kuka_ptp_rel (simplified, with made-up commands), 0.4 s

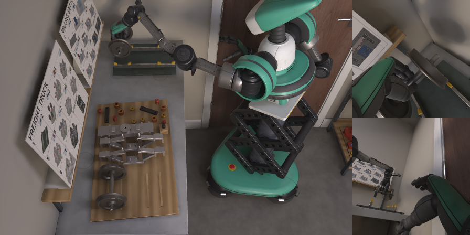R joints -33 15 -3 129 -23 40 53, 365 -97 34, 70 69 -15, 29 -9 95, 96, tips 15 -12 123, 21 106 124, 4 106 125, -13 107 122, -28 104 102. L joints 100 15 -60 34 41 -77 40, 767 248 137, -2 0 -100, -90 -44 2, 0, tips 17 -41 122, 22 -58 125, 5 -54 125, -13 -55 121, -28 -52 109. Torso joints 196. Base. Camera -288 1189 1299, 37 -48 -79, -80 -60 -1

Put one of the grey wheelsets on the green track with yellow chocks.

R: PTP_REL {A1 -0.01, A2 0.02, A3 0.12, A4 -0.06, A5 0.09, A6 0.11, A7 0.07}
L: PTP_REL {A1 -2.09, A2 -0.71, A3 -0.12, A4 -0.63, A5 -0.94, A6 2.12, A7 0.98}
L: GRIP(0.0)
